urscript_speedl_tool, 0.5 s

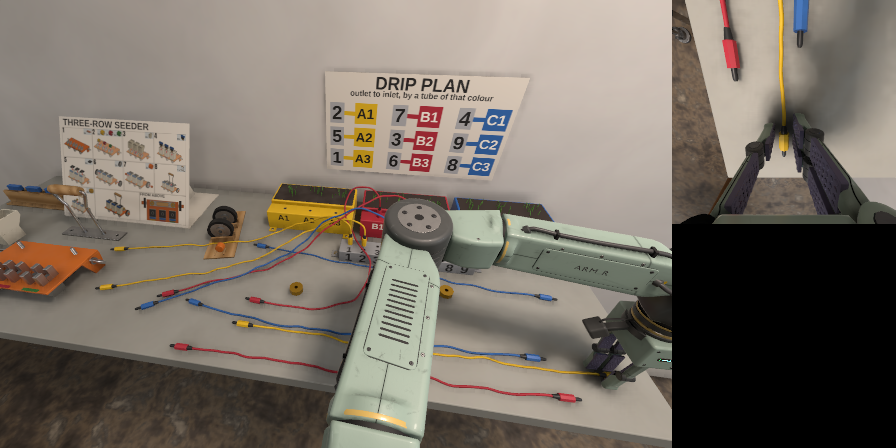R 487 531 249, 7 100 -1, 16 0 99, 22. Base. Head 9 38. Camera 551, 0 62 79, 100 0 0

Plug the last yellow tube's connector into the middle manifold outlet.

speedl(in_tool([0.001, 0.000, 0.001, 0.00, 0.00, 0.00]), a=5)
rq_move(254)
set_base([0.000, 0.000, 0.000])
set_head([0.00, 0.00])
